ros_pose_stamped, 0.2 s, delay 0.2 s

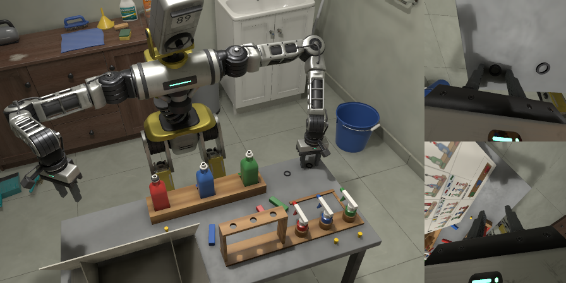R 370 -410 281, 0 1 -100, -65 -76 -1, 42. L 274 447 13, 0 0 -100, -18 -98 0, 47. Base. Camera 1184 -170 1101, -72 18 -67, 29 95 -6
right_pose: {position: {x: 0.3698, y: -0.4100, z: 0.2808}, orientation: {x: -0.939, y: 0.344, z: 0.000, w: 0.004}}
right_gripper: {position: 0.0424}
left_pose: {position: {x: 0.2736, y: 0.4472, z: 0.0130}, orientation: {x: 0.996, y: -0.089, z: -0.002, w: 0.001}}
left_gripper: {position: 0.0474}
base: {forward: 0.0000, left: 0.0000, turn_left: 0.000}

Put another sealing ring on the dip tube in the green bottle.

left_pose: {position: {x: 0.2737, y: 0.4472, z: 0.0132}, orientation: {x: 0.996, y: -0.089, z: -0.002, w: 0.001}}
left_gripper: {position: 0.0234}
base: {forward: -0.0002, left: 0.0000, turn_left: 0.000}
